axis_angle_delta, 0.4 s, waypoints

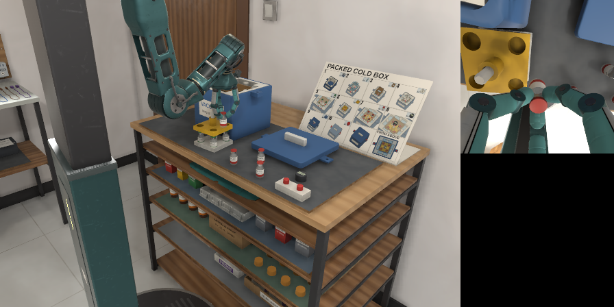R 380 120 1013, 1 0 -100, -16 -99 0, 14, tips 0 -14 152, 14 8 152, -15 8 152. Base. Camera -265 -881 1438, 50 75 -44, 83 -56 0

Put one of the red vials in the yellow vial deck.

position: -2.1 2.8 0.3; rotation: 0.01 0.05 1.00 11.5; gripper: 0.0; thumb: 0.0 1.2 -0.6; index: -1.6 -0.9 -0.9; middle: 1.5 -0.8 -0.8
base: 0.0 0.0 0.0
